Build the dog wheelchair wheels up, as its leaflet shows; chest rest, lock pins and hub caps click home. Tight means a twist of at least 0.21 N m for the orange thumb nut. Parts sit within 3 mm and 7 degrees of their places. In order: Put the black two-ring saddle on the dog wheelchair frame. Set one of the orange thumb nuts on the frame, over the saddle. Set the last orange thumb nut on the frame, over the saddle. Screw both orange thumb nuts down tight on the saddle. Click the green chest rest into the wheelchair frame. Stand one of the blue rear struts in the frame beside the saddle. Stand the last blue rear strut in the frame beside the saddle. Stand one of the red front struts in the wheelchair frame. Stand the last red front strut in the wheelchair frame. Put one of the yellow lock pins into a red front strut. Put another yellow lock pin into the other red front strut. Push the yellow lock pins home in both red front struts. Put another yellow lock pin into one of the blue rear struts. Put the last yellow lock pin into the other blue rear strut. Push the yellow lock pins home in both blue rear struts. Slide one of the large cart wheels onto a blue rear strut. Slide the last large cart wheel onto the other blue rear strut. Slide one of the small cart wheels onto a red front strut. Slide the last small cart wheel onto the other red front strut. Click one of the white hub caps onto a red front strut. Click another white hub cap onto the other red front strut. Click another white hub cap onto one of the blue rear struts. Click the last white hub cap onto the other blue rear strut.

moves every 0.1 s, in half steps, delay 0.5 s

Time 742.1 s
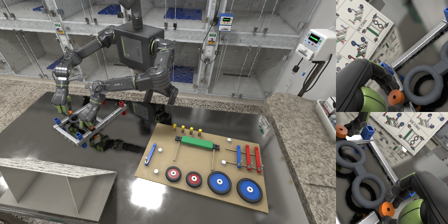C543 R359670430498600497471496404019t514530624i524565625m506563624r490542556l478542551e339638525 L398670404498600497578503562020t516470624i524435625m507435624r490458556l478458552e495605420

R502498501502562501500t505514496 L501496503500562500500e490566502
R504496502500566500500 L500496504500570500500e474580507
R504498502500570500500e546486445 L500496504501572503500e454572510
R504498502502548501500 L500498504501550503500
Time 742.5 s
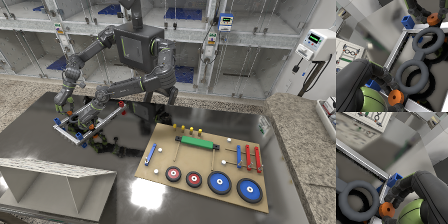C543 R359670430497600497430495429019t513530624i524565625m506563624r490543556l478542551e346642517 L398670404496600499598504519020t516470624i523435625m507435624r490457556l478458551e497605420

R504498502502520501500
L499496506498504499500
hold
R501498503501498498500
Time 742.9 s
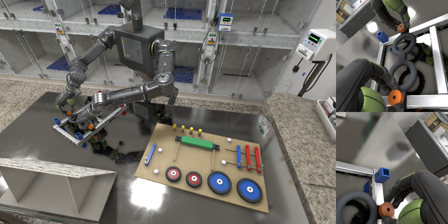C543 R359670430495600498404495471019t514530624i524565625m506563624r490543556l478542551e355642506 L398670404496600502595505470020t516470624i523435625m507435624r490457556l478458551e492619421

Rt504512497i498491498 Lt499487496i499506498m499505498
R500496500500498500500t502505499i499496499m500498499e496490500 L498496504498498499500t500495498i500502499m500502499
R500496500500494500500t500499500i500501500m500501500e488484501 L498496504498494499500t500501500i500499500m500499500
R501496503501472498500t500497500i500503500m500503500e470484519 L499496502498472499500t500502500i500497500m501497500
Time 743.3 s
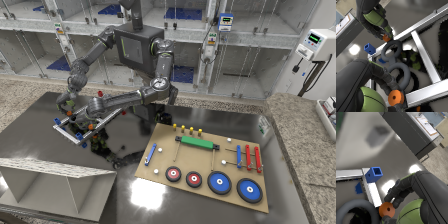C543 R359670430494600499402494480019t514530624i524565625m506563624r490543556l478542551e357641504 L398670404496600502592505462020t516470624i523436625m507435624r490457556l478458551e490621421

R500496504499446497500t500496500i500504500m500505500 L498494504498446499500t500504500i500495500m500495500e532476494
R500496504499432497500t501494500i500505499m500506500r500500503l500499501 L498494504498432499500i500495500
R500498504499430497500i500503500m500505501r500499503l501498505 L498496504499430502500i500498500m500498500
R498498504498434499500r500498507l500499504 L498498504499432502500t500502500r500501502l500501501e513462497
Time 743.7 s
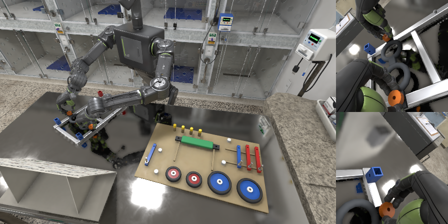C543 R359670429495600499403495478021t514529624i524566626m506564624r490543556l478542551e356639504 L398670404496600502593504464022t516472624i524435625m506435624r490457556l478458551e491620421

R498498504498436499500r500499504l500499503 L501498503500436500500
R499498502498434499500r500500504l500500502 L501498503500436500500i500500501m500499500r500502502l501502502
R499498502498428499500r500500502 L501498503500426500500i500499501m500499501r500502503l501501505
R498498504500420500500r500500502l501500502 L501496503500418500500m500499501r500501506
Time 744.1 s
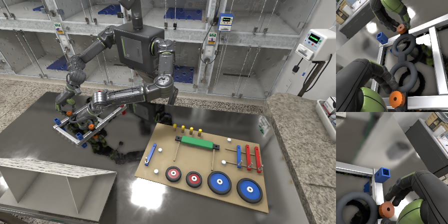C543 R359669430497600498419496441031t514524624i524571625m506570625r490542557l478541552e346638514 L398670404496600499600504503030t515476624i524430625m506431624r490457556l478458551e498614420

R496498503498416499500r500500502 L501496503499416502500i500499500l500500503
R497498501498416499500l500500502 L501498503498414499500l500500502e434504507
R498498499498416499500r500499501 L501500503498414499500r500500502
R498496499498414499500 L502498501500414500500r500500502l500500502
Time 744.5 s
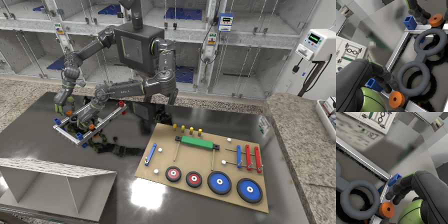C543 R359669430499600496465496406034t515523624i524571626m506572625r490541563l478540557e339637524 L398670404497600497582504557032t515477624i524430625m507430625r490460559l478461554e496610420

R500496500498412499500 L502500501500412500500m500499500r500500502e412508523
R503498499498418499500 L503500504501416498500l501500501
R504496500498448499500 L504498505501448498500l501500501
L504498505501482498500
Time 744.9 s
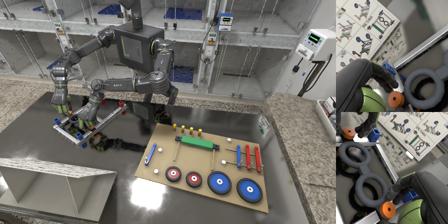C543 R359670430501600496528496404034t515522624i524571626m506572625r490541565l478540559e336634528 L398669404498600495532505595033t515477624i524429625m507429625r490460564l478461557e483612421

hold
hold
hold
R500498500500500500500
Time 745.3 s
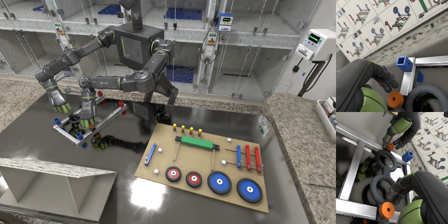C543 R359670429504600497574495433034t515522624i524571626m506572625r490540566l478540559e340632519 L398670404501600495478505597034t515477624i524429625m507428625r490460566l479461559e469614425

R500500500t500509501i500494500m501495500 L503500499t500496500i500505500m500505500
R500500500501502503500 L505502496502502501500
Rt500504500i499494500m500495500 Lt500496500i500505500m500505500
R503498499499502502500i499495500m500495500 L503498499500502500500t500496500i500505500m500505500
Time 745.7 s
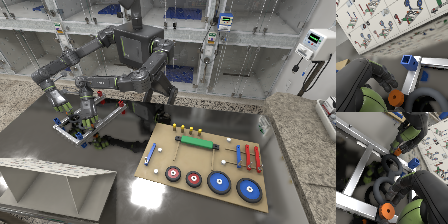C543 R359669430504600497574495433034t515522624i524571626m506572625r490540566l478540559e340632519 L398669404501600495477505597034t515477624i524429625m507428625r490460566l479461559e468614425

R502498501500504500500t501507498i499496499m500498499 L502498501500504500500t500499500i500501500m500501500
Rt502515496i499494498m500496498r500500497l501500498 Lt500494499i500502499m500502499r500500499l500500499
R502498501500522500500t502519494i499492497m499494497 L503498499500522500500t500489497i499504498m499504498r500500497l500500497
R502498501500558500500t502517495r500500497l501500497 L503498499500556500500t500494498i500502499m500501499
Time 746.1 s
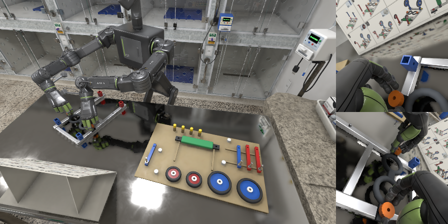C543 R358670429503600497574496433023t515528625i524566626m507567625r490540566l478540559e340632518 L398670404501600496478504597025t515474624i524434626m507433625r490460566l479461559e469614425

R503498504500580500500t502514497r500500497 L504498500500580500500t500494498i500502499m500502499r500500497l501500497e572488478
R504496505500586500500t502511497i499492498m500495498l500500498e489514535 L504496500499588502500t500493498i500503499m500503499r500500497
R505498503500588500500t502513496i499490497m500494497r500500497l500500498 L504496500501590503500t500490498i499505499m500505499r500500497l501499498
R504498502500592500500t503516495i498490497m500493497l500500498 L503498499502590501500t499488497i499506499m500505498r500500497l500500498
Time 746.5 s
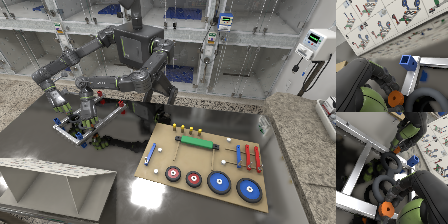C543 R358670429503600497568496427020t514531624i524565626m506565625r490540563l479540557e340632520 L398670404501600496486504599021t516472624i523436625m506436625r490460565l479461558e471614424

R504498502500590500500r500501497l500501498 L503498499500588500500t499487496i499507498m500506497l500500498e561494495
R504498502500580500500m500493498l500501498 L503498499499582502500r500499497l500500498e542480497
R502498501500574500500l500501498 L502498501502574501500t499485496i499508498m499508498l500499498
R502498501502570501500r499501499 L502496501502568501500
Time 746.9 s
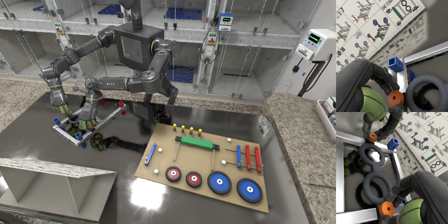C543 R358670429501600496512496401019t514531624i524565626m506565625r491540560l479540555e337635528 L398670404498600496547504588020t517471624i524436625m506436625r490460561l479460555e487612420

R502498501502566501500t502513496i499491498m500495498l500501499 L500496500501564503500r499499499l500499499
R502498501502562501500t502515496m500494498r499501499 L500496500501564503500
R502498501502564501500t502516495i499490497r500501499 L500496500501566503500
R502498501500570500500t502514496i498491497m500495498r500502499 L499496502500570500500r500498499l500499499e467558508
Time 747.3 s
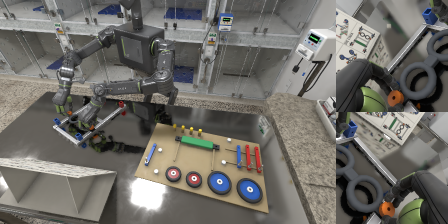C543 R359670430499600496458496409019t514531624i524565625m506564625r491541558l479541552e341638522 L398670404497600497586504550019t516471624i524437625m506436624r490460558l479460553e497609420

R503498504500572500500t502512497i498493498m500496499e549488444 L501496503500572500500e447562511
R503498504502550501500t503512497m500496498 L502498505502552501500
R503498504501520503500t503511497i499493498
L499496506500504500500
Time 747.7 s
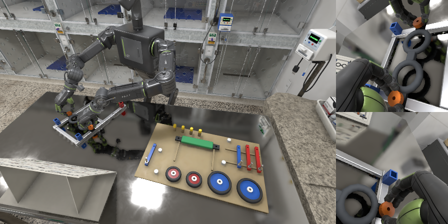C543 R359670429497600498420496441019t514531624i524565626m506564625r490542556l478542551e349640512 L398670403496600500600504503019t516471624i524437625m506436625r490459557l478459551e496614420

L500496504
hold
hold
hold
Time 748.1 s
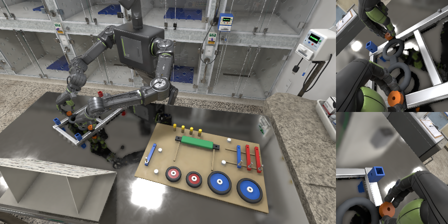C543 R359670429495600500402495480020t514530624i524565625m506565625r490543556l478542551e356639504 L398670403496600502592505462019t515471624i524438625m505436625r490457556l478458551e489622421

hold
L498494504
hold
Rt503512497i499492498
Rt503514496i499491497m499494498
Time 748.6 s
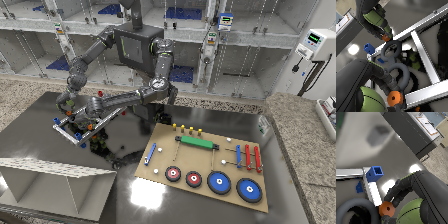C543 R359670429495600500402495480019t514531624i524565625m506565625r490543556l478542551e356639504 L398670403496600502592504462019t515471624i524438625m505437625r490457556l478458551e489622421

Rt503515495i498490497
Rt502509498i499494499m500496499 Lt500491498i499504499m500504498
R499498502500496500500t500501500i500499500m501499500 L500496504500498500500t500498500i500501500m500501500
R499498502498484499500t500498500i500502500m501502500 L500496504500484500500t500502500i500498500m500498500
R499498502498458499500t500496500i500504500m500504500 L499496502498456499500t500503500i500496500m500496500
R498496504498436499500t501493500i500506500m500507500r500499501l500499501e451494547 L498496499498436499500t501505500i500492500m500493500r500501501l500501501
R498496504498428499500t501493500i500504500m500506500r500500503l500500503 L498498499497428501500r500501502l501503503
R496496503498426499500t501496500m500502500r500498506l501498505 L500498500499426502500t500502500m501497500r500502506l500501504
R496498503500428500500r500499503l500499503 L501498503500428500500i500498500r500501504l501502504e507494499
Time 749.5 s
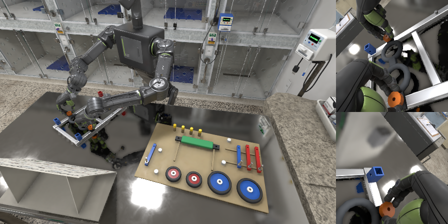C543 R359670429495600499403495474022t514529624i524566626m507566625r490543556l478542551e355639505 L397670404496600502594504467022t515474625i524437625m505436625r490457556l478458551e490621421

R496498503500428500500r500497504l501498503 L501500503500428500500l501501505
R499498502498422499500r500498504l501499503 L499500502500420500500r500500502
R499496502498414499500l501499503e468476544 L500498500500414500500l500499503
R496496503498414499500 L501496503499412502500r500500502l500500502
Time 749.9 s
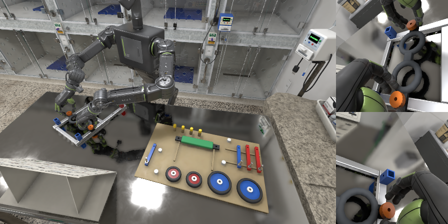C543 R359670429497600497429495430035t515522624i524572626m507572625r490542559l478541554e344638516 L397670403496600499598505517033t515478625i524430625m506429625r490459559l478460553e498617420

R496496500498418499500r500501501l500500501 L501498503500414500500r500500502
R498498499498418499500r500501501 L502498501500416500500r500500502
R498496499498418499500 L502498501499416497500r500500502e422506516
R500496500498416499500 L503500504501416498500
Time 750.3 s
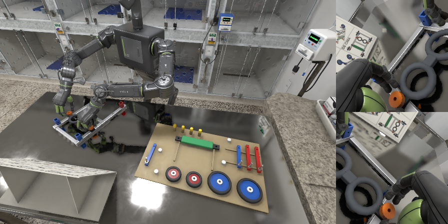C543 R359670429499600496489496401035t515522624i524572626m506571625r490539565l479539558e337635526 L397670403497600497566505575034t515478625i524429625m506429625r490459563l479461559e494618420

R502498501498418499500 L503500504501418498500r500501501
R504496500498446499500 L504500505501446498500
hold
L505498503501496498500
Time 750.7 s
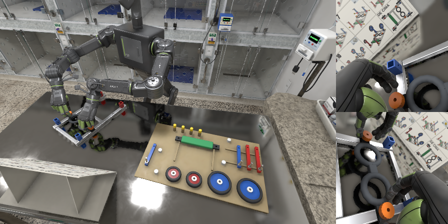C543 R358670429503600496549496413035t515522624i524572626m506571625r490540566l479539559e336632526 L397669403499600495509505599034t515478625i524429625m506429625r490459565l479461560e480620423

hold
hold
hold
hold
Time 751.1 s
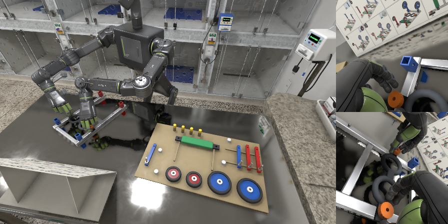C543 R358670429505600497574494433035t515522624i524572626m506571625r490540566l479539559e340631519 L397670403500600495477505597034t515478625i524429625m506429625r490460566l479461560e469622426

L503498499
L504498500
L504498500
hold
hold
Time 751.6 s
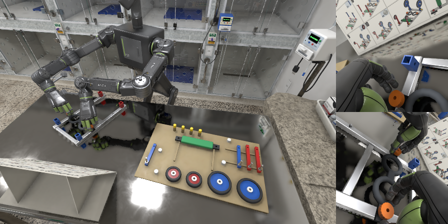C543 R358670429504600497574494433035t515522624i524572626m506571625r490540566l479539559e340631519 L397670403501600496477505597034t515478625i524429625m506429625r490460566l479461560e468622427

R503498504501500503500t500505500i499494499m500496500 L502500501t500494500i500504500m500505500
R503498504501502503500 L503500499500502500500e501492498
Rt500505500i500495500m500496500 L502500501500504500500t500495500i500504500m500505500
R502498501499502502500t500504500i500496500m500496500 Lt500500499i500504500m500505500
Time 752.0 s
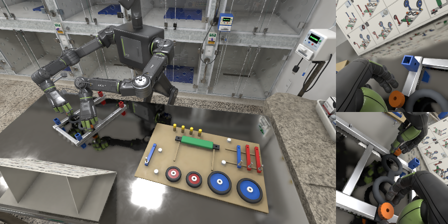C543 R358670429504600497574495433035t515522624i524572626m506571625r490540566l479539559e340631519 L397670403501600496477505597034t515478625i524429625m506429625r490460566l479461560e469622427

R502498501499504502500t500504500i500496500m500496500 L504498500500502500500i500504500
R504498502500510500500t500501500i500499500m500501500 L504498500500508500500t500498500i500499500m500501500
R504500502500538500500t501506498i499498499m500499499r500500499 L502498501499538502500t501492499i500500499m500502499r500500499l500500499
R501500503500568500500t501512496i499495498m500496498r500500497l500500498e476496542 L502498501499570502500t501490498i500501499m500502498r500500497l501500497
R503498504500582500500t501512497l501500497e483504538 L504498500500582500500i500503499m500503498
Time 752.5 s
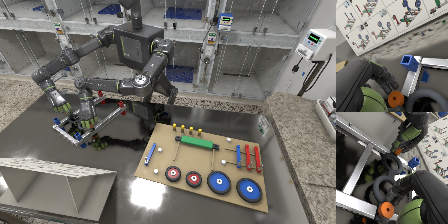C543 R358670429503600497573496432024t515527624i524565625m506566625r490540566l479539559e340631519 L397670403501600496479505598024t515474625i524434625m506435625r490460566l479461560e469621426

R504496502500584500500t501512497i499494498m499494498r500500497 L503496499500584500500t499491498i499504500m500505498r500500497l501499497
R504496502498582499500t502513496i499492498m499493497r500500497l501501497 L501496498500584500500t498490497i499505499m499506498r500500497
R504498502498582499500t503514496r500500497 L503496499500582500500t498488497i499506499r500500497l500500498e563490492
R504498502500584500500i499492498m500492498r500500497l500500498 L502496501501582503500t499486496i499507498m500506497r500500497l500500498e553478493
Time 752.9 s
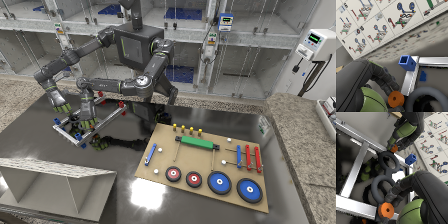C543 R358670429502600496557496418021t515529624i524565625m506566625r490540565l479539559e337631525 L397670403500600495499505600022t516472624i524435625m506437625r490460565l479461559e477620423

R504496502500584500500t502514496m500492498r500501497l500500498 L502498501502582501500t499485496m500507497l500500498
R504498502500578500500 L502498501502578501500r500499497l500499498
R502498501500572500500 L502496501501572503500l500499498
R502498501501568498500r499501498l500501499 L500496500499568502500
